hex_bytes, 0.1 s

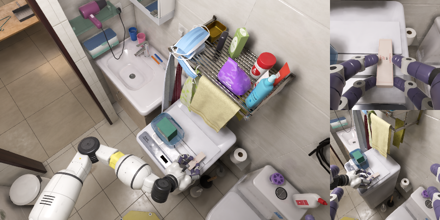R 344 727 -78, -5 59 81, 100 -3 8, 202, tips 29 -117 235, 29 116 235, -29 116 235, -29 -116 235. L 175 1279 216, 55 69 48, 65 0 -76, 29, tips 29 27 234, 29 -27 235, -29 -31 236, -29 31 236. Camera 2219, 1 91 42, 100 -1 0

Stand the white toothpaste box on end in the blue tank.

8008008008008008000008008008008008008008008008008008008008F68067CA7FB76E7F9DAA8008008008008008008008008008007F07FF
